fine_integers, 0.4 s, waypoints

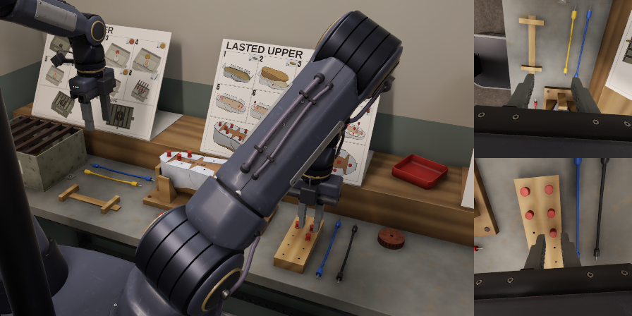R 474 -258 67, 0 0 -100, 1 -100 0, 22. L 485 288 200, 0 0 -100, 100 1 0, 54. Base. Camera -352 -447 689, 80 35 -49, 40 -91 1
47442,-25810,6740,-31404,-169,-12,2164,48507,28841,20020,-22089,-22299,6,5431,0,0,0

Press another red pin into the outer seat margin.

47402,-25875,3794,-31412,-169,-12,2164,48510,28840,20020,-22087,-22297,2,5431,3,9,0
